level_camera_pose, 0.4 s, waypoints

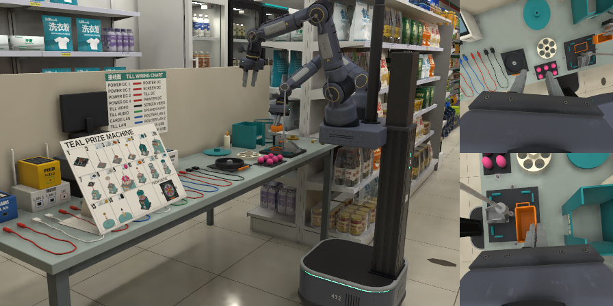R 255 386 2399, -28 87 -41, -83 0 55, 2. L 91 135 2079, -12 98 17, 81 0 58, 41. Base. Camera 518, 0 22 98, 100 -1 0
R564596850472587459417500555002 L523534770488598517581500558041 B500500500

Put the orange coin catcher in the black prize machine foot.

R557603840473586458416500555000
